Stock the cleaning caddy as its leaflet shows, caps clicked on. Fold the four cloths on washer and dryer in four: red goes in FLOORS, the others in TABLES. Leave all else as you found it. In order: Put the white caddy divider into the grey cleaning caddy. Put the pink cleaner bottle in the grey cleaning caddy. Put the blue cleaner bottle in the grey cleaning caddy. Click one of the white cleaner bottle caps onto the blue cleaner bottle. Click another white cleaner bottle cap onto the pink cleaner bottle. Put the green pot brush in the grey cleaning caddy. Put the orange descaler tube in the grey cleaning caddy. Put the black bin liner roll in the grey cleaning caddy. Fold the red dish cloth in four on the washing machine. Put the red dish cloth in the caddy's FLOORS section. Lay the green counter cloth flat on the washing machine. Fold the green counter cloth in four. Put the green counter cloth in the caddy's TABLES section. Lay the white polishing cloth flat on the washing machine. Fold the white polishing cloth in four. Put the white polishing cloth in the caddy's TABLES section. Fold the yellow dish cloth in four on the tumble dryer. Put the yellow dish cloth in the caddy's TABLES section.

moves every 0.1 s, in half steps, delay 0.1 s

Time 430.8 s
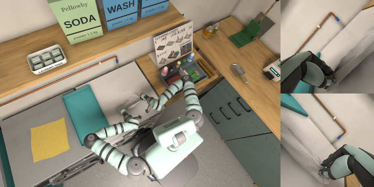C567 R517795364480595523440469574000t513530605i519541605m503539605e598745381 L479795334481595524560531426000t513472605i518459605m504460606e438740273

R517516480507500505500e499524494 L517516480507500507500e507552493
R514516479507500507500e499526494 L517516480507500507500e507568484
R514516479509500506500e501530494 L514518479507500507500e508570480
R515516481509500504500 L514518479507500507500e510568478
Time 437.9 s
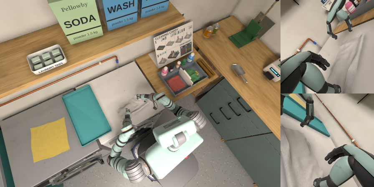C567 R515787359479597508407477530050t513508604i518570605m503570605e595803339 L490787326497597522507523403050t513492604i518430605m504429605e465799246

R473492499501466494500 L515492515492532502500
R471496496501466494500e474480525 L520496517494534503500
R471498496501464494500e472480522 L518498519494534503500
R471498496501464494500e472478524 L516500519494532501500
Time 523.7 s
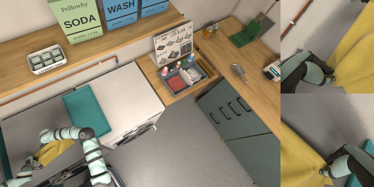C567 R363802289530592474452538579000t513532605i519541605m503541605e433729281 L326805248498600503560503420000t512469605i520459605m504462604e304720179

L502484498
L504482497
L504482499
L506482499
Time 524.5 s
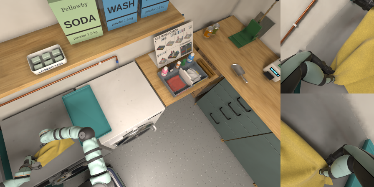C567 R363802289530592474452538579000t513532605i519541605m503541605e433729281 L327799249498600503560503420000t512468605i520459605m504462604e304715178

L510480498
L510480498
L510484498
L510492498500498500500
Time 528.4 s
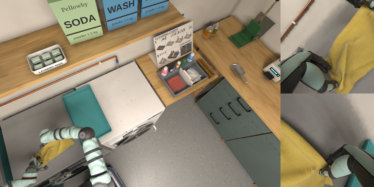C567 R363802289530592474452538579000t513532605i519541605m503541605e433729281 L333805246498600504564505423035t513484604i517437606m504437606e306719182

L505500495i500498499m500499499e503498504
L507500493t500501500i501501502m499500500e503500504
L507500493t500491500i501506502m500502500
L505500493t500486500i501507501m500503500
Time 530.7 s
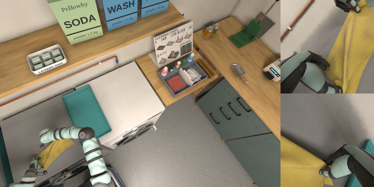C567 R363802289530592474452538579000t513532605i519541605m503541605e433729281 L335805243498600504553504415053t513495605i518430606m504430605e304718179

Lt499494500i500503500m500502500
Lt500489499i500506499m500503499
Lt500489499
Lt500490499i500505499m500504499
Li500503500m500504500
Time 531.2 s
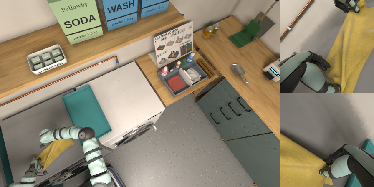C567 R363802289530592474452538579000t513532605i519541605m503541605e433729281 L335805243499600504552504415042t513488604i518434605m504432605e304718179

Lt500498500
Lm500503501
hold
Rt501509497i498495498m500500499 Lt500501500m500502500
Rt500498499i499507501m500510501
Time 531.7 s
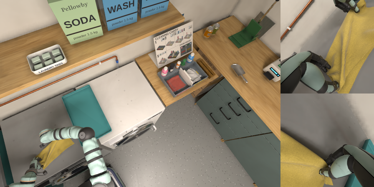C567 R363802289530592474452538579000t513532605i519541605m503541605e433729281 L335805243498600504552504415034t513484604i518437605m504437605e304719179

Rt500487500i500519502m500519501 Lt500501501
Rt500484500i500519500m501516500
Rt500486500i499515499m501513500
Rt500493500i499506499
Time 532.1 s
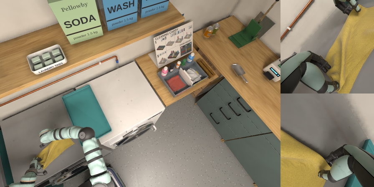C567 R363802289530592474452538579020t513524605i519555607m503556606e433729281 L335805243498600504552504415034t513484604i518437605m504438605e304719179

Rm500503500 Li500501500m500501500
hold
hold
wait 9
R498496502
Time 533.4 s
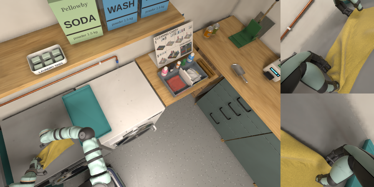C567 R363802289530592474452538579033t512517605i518562606m504561605e433729281 L335805243498600504552504415033t513484604i517438605m504439605e304718179

R494492509
R492490512
R492490512
R492492514 L500496498
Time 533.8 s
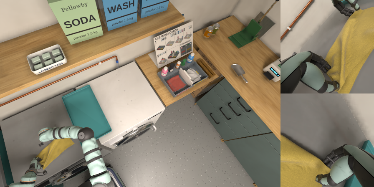C567 R361801291530592474452538579033t512517605i518562606m504561605e432729280 L335805243498600504552504415033t513484605i517438605m504439605e304718179

R494492513 L500488498
R494488511 L502480498
R494482509 L502478498
R496480509 L502474500500502500500t500503500i500496501m500495501
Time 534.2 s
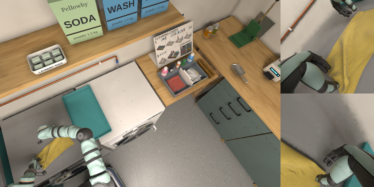C567 R359799294530592474452538579033t512517605i518562606m504561605e430729280 L335802243498600504552504415034t513485605i517438605m504439605e304717178

R496482509 L504470501t500507500i500491501m500491501
R497480507 L504466501i500492500m500491500
R500474502 L504466499
R502470500 L504466499
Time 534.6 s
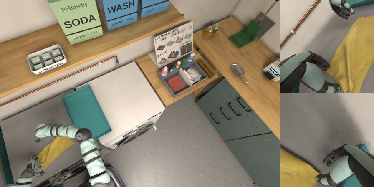C567 R358795296530592474452538579033t512517605i518562606m504561605e429728279 L335796243498600504552504414047t513490605i518431606m504430605e304713176

R502470498 L504466499e506476499
R502480498 L504474499
R504492497
hold
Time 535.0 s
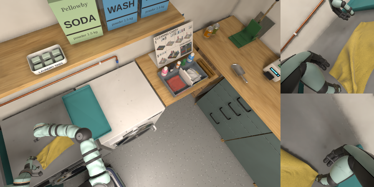C567 R358791296530592474452538579033t512517605i518562606m504561605e429726279 L336791243498600504552504414050t513491605i518430605m504429605e305708175

hold
R496496491499486504500 L507496505500510500500
R493494483500470508500t500495500i500505500m500506500 L516494509500522500500
R494492481500466510500t500491500i500509500m500509500 L518494509500526500500
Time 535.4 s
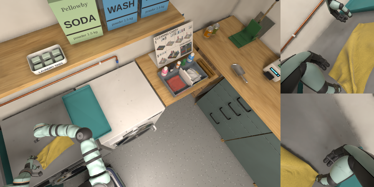C567 R357790295530592476445537575033t512517605i518562606m504562605e430726279 L337790244499600504547504412050t513491605i518430605m504429605e305708175

R494494481498466509500 L518494509498528500500
R492494481498464509500 L516494509498528500500
R492494481498464511500 L516496509500526500500
R494494481498466511500 L518496509500526500500
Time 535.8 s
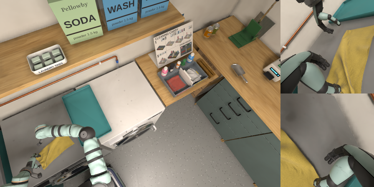C567 R355790292529594483425533557050t512508605i518570606m504570605e434728281 L340790246499600503527503404050t513491605i518430605m504429605e304708174

R494494481498466509500 L518494509500528500500
R492494481498466509500 L518492509500528500500e505494505
R492496481498466509500 L518494509500526500500e508490509
R494494481498466509500 L516496509500526500500e505494507
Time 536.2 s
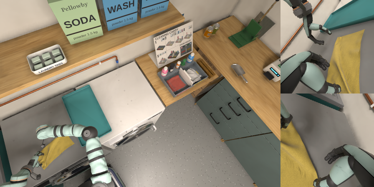C567 R353789288526596489410528534050t512508605i518570606m504570605e436731282 L344789249499600503507503400050t513491605i518430605m504429605e304708175

R494494481498466511500e504512501 L516494509500526500500
R494494481498466511500 L518494509498526500500
R494492481500466508500 L518494509498526500500
R494496481500466508500 L518496509500526498500
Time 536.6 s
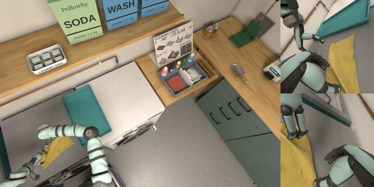C567 R351788284521598494403522509050t512508605i518570606m504570605e438733283 L347789251499600502486502401050t513491605i518430605m504429605e306705176

R492494481498464509500 L516494509500526498500
R492494481498464509500 L516496507498528500500
R494496481498466509500 L518494509498528500500
R494496481498466511500 L518494509500526500500e521492522
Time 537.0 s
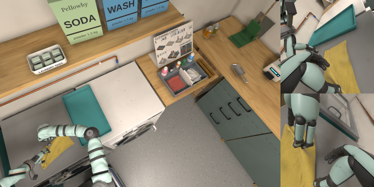C567 R349788281516599498403515482050t512508605i518570606m504570605e438737282 L351788253501600501466501406050t513491605i518430605m504429605e310702180

R494494481498466511500 L518494509500526502500e498516509
R492494481498466509500 L518496507500526502500e485538505
R492494481500466508500 L518496507500528500500e478548502
R492494481500466508500 L516496507500528498500
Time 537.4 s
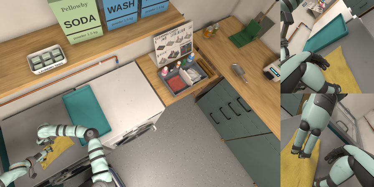C567 R347787277509600500410508457050t512508605i518570606m504570605e436742282 L354787256500600501448500414050t513491605i518430605m504429605e312703182

R492494481498464509500 L518494507500528500500
R494496481498464509500 L518494507500528500500
R497494482498468509500 L518494509500524500500
R498496488499482506500 L511496504500514500500
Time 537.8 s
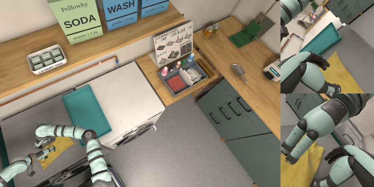C567 R345787273502600500425502434050t512508605i518570606m504570605e432745280 L358787258500600500431500427050t513491605i518430605m504429605e308713183

R499496494500494502500
R502496498
L502498498500500500500
hold
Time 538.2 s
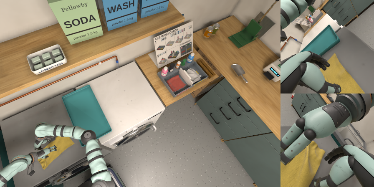C567 R345787272500600500429500430050t512508605i518570606m504570605e431746279 L359787258500600500429500430050t513491605i518430605m504429605e308716184

R502500500 L502500498
R504518499500502500500 L502518498500502500500
R506536499500504500500 L502538498500504502500
R506544499500506500500 L500546498500504502500
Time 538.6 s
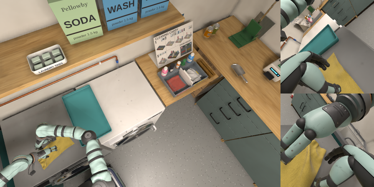C567 R345790272500600500428500431050t512508605i518570606m504570605e431747279 L359790258500600499428500431050t513491605i518430605m504429605e308717185

R506544499500506502500 L499542496500504500500
R506538497 L501536496
R504528497 L502528498e503520507
R502524498 L502524498e503516507
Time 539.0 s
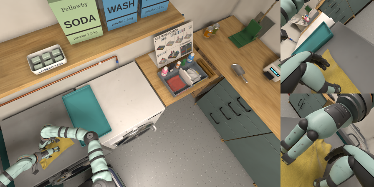C567 R346799272500600500426500433050t512508605i518570606m504570605e433753278 L358799258500600499426500433050t513491605i518430605m504429605e308724186

R502522498 L502522498e501522504
R502516498 L502516498e501518504
R502506500 L502506498e503510504
R502504500 L502504498e500510502
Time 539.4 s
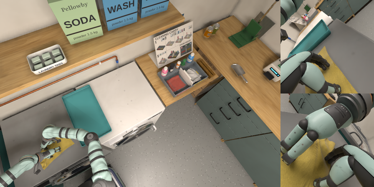C567 R346804272500600500426500433050t512508605i518570606m504570605e433756277 L358804258500600499426500433050t513491605i518430605m504429605e308727187

R502504498 L502504498e500510502
R502506498 L502506498e500510502
R502502498 L500504498e503508504
R502502498
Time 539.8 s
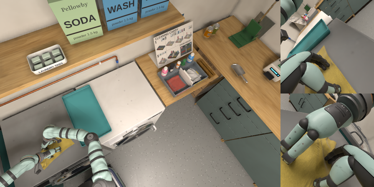C567 R346805272499600500426499433050t512508605i518570606m504570605e433757277 L359805258500600500426500433050t513492605i518430605m504429605e308728187

hold
Rt501501499 Lt500501500
Rm500501500
Rt501502499i500498499m500497500 Lt500496500i500503501m500503501
Rt500506500i500496499m500495500 Lt500495500i500505501m500505501
Ri500495500 Li500505500m500505500
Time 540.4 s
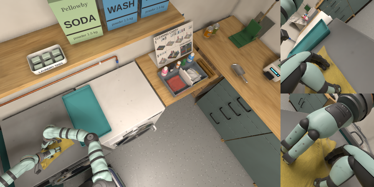C567 R346805272499600500426499433049t513509604i518569605m504570605e433757277 L359805258500600500426500432048t513491605i518430606m504430605e308728187

Ri500495500m500495500 Lt500496500m500505500
Rt500505500i500495500m500495500 Lt500496500i500505500m500505500
Ri500495500 L500504498500502502500i500505500m500505500
Rt500504500i500496500m500496500 Lt500496500i500505500m500505500
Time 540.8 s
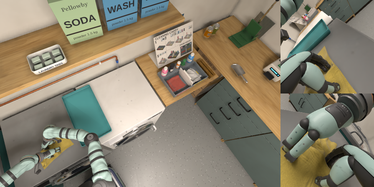C567 R346805272499600500426499433038t512513604i518564605m504563605e433757277 L358805258500600500426500433040t513487605i518435606m504436605e308728187

Rt500504500i500496500m500496500 Lt500496500i500506500m500505500
Ri500496500m500496500 Lt500495500i500506500m500505500
Rt500504500i500496500m500496500 Li500506500m500505500
Rt500504500i500496500m500496500 Lt500495500i500506500m500505500
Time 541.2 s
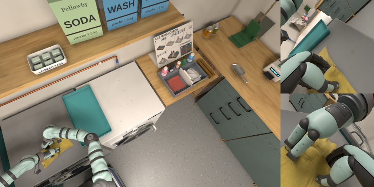C567 R346805272499600500426500433031t512516604i518559605m504559605e433757277 L358805259500600500426500433030t513484605i517441606m504441605e308728187

Rt500504500i500496500m500496500 Lt500495500i500506500m500505500
Rt500504500i500496500m500496500 Lt500494500i500506500m500505500
Rt500504500i500496500m500496500 Lt500494500i500506500m500505500
Rt500504500i500496500m500496500 Lt500494500i500506500m500505500
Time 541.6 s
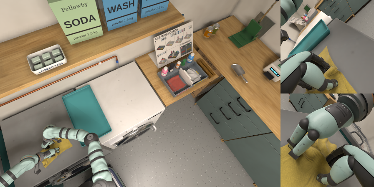C567 R346805272500600500426500433023t512519604i518555605m504554605e433757277 L358805259500600500426500433020t513479605i517447606m504447605e308728187

Rt501504500i500496500m500496500 Lt500494500i500506500m500505500
Rt501505500i500496500m500496500 Lt500494500i500506500m500505500
Ri500496500m500496500 Lt500493500i500506500m500505500
Rt500505500i500495500m500496500 Lt500493499i500506499m500505500
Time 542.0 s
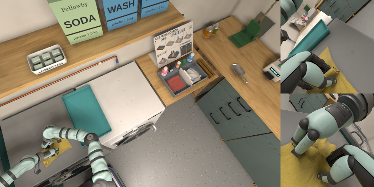C567 R346805272500600500426500433014t513523604i517551605m504550605e433757277 L358805259500600500426500433007t513473605i517454606m504453605e308728187

Rt500504500i500495500m500496500 Lt500493499i500506498m500505499
Rt500505500i500495500m500496500 Lt500495499i500506498m500506499
Rt500505500i500495500m500496500 Lt500497500i500501500
Rt500505500i500495499m500496500 Lt500497499m500505500
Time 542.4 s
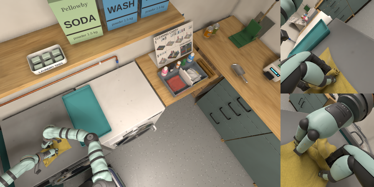C567 R346805272499600500426500433005t513528604i518545606m504545605e433757277 L358805259500600500426500433002t513471605i518457606m504457606e308728188

Rt500505500i500494499m500495500 Lt500493498i500503499m500501499
Rm500495500 Lt501488496i499507497m500503498
Rt500502499i500495498m500495499 L499506496t501485496i499509497m500504498
Rt501508498i499496499m500498499 Lm500504498
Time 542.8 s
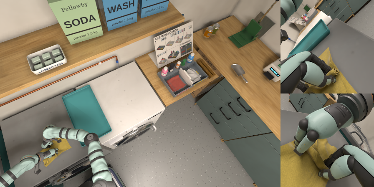C567 R346805272499600500426500433002t512528606i518543606m504542606e433757277 L358805258500600500426500433001t513471605i518457606m504458606e308728188

Rt501513497i499493498m500497498
Rt501516496i499492497m500496498
hold
hold
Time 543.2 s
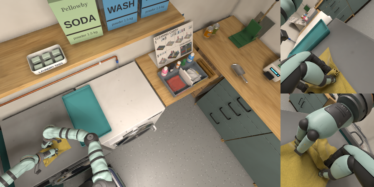C567 R346805272499600500426500433001t512528606i518542605m503541606e433757277 L358805258500600500426500433001t512471606i518457606m503458606e308728187

hold
hold
hold
hold
hold
hold
hold
hold
hold
Ri499492497
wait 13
R502496500 L500498498
R502486500 L502488498
R500480500 L502480498t501485495
R502476498t502515495m501495497 L502476498
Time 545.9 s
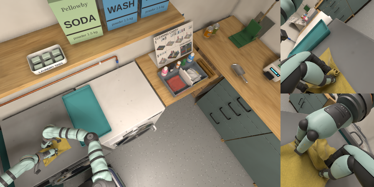C567 R346804273500600500426500433000t512529606i518542605m503542606e433756277 L358804258500600500426500433000t512470606i518457606m503458606e308727187

R503474495 L503476495i499509497
R503474495 L503474495
R502470498 L502470498
R500466500 L502466500m500505498
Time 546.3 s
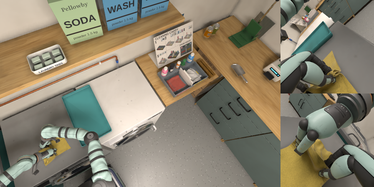C567 R346798272500600500426500433000t512529605i518542605m504542606e433754278 L358799258500600500426500433000t512471606i518458605m503458606e308724186

R502462500 L502462500
R502462498e495474505 L502462498
R502460498 L502462498
R502464498 L502464498
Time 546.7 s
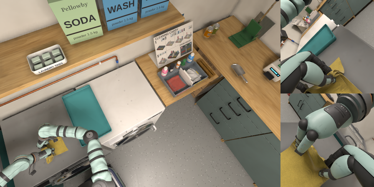C567 R346791273500600500426500433000t512529605i518542605m504542606e434749279 L358791258500600500426500433000t512471606i518458605m503458606e307720185

R502478498 L502478498
R502492498 L502492498
hold
hold
R502478498 L502478498
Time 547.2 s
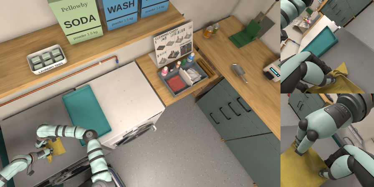C567 R346787272500600500426500433000t512529605i518542605m504542606e434746280 L358787258500600500426500433000t512471606i518458605m503458606e307718184

R502458498 L502458498e501480494
R502452498 L502452498e503476495
R504454497 L502454498e503478495
R502454498 L502454498
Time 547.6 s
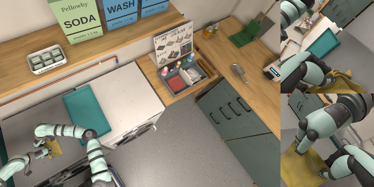C567 R346780272499600500426500433000t512529605i518542605m504542606e433742280 L358780258500600500426500433000t512471606i518458605m503458606e308714183

R502454500 L502454498
R502452500 L502454498
R502454498 L502454498
R502454498 L502452498
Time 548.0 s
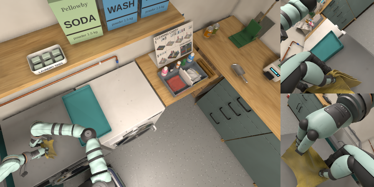C567 R346771273500600500426500433000t512529605i518542605m504542606e433737281 L358771258500600500426500433000t512471606i518458605m503458606e308709181

R506456497 L506454499
R524464495500502500500 L524466497
R542476498 L542476496500502500500
R553482498500504500500 L552482496500504500500
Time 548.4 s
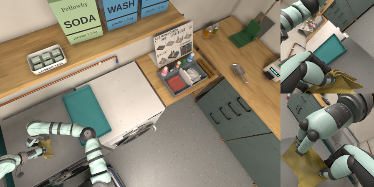C567 R348762272500600500425500434000t512529605i518542605m504542606e435732282 L360762258500600500426500433000t512471606i518458605m503458606e309705180

R555482497 L555482497500504500500e525482522
R553480498498504498500 L552482496500504500500
R550480496 L550480494500504500500
R550482496500502500500 L550480494500504498500
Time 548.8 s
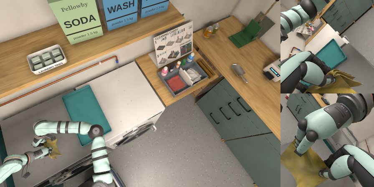C567 R359758272499600500423499436000t512529605i518542605m504542606e446730285 L372758258499600500424500435000t512471606i518458605m503458606e314700184

R552482496500504500500 L550480496500504498500
R552482496500504498500 L550482496500504500500
R551480498500504498500 L550482496500504500500
R550480496 L550480494502504500500
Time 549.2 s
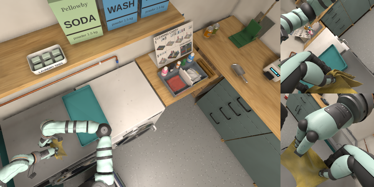C567 R371755272499600500422500438000t512529605i518541605m504542606e458728286 L383755257500600499422499438000t512471606i518458605m503458606e320697188

R550482496500502500500 L550480494502504500500
R550482496500504500500 L550480494500504500500e532486518
R550480496500504498500 L550482494500504500500e536482517
R550480496500504498500 L552482494
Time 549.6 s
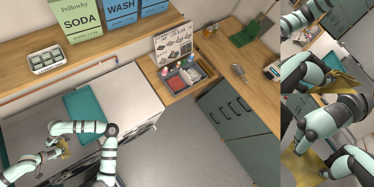C567 R382751272499600500420500440000t512529605i518541605m504542606e469726286 L394751257500600500420499440000t512471606i518458605m503458606e326693191

R550480494 L550480494500504498500
R550482494500504500500 L548480495500504498500
R548482497 L548480495502504500500
R548480497500504498500 L550482494502504500500
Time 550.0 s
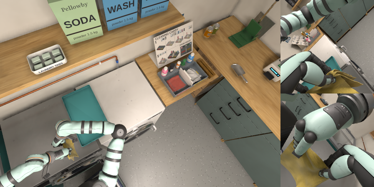C567 R393747271499600500418500443000t512529605i518541605m504542606e481723283 L405747256500600499418500442000t512471606i518458605m503458606e334690195

R546480495 L546482495500504500500
R527488495 L527488495
R507496497 L509494496
hold
